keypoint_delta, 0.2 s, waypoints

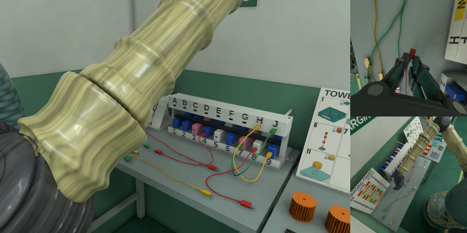R -137 364 898, -4 100 6, 79 -1 62, 12. Base. Camera 435, 1 34 94, 100 -2 0

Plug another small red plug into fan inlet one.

R509486497503500512502501492
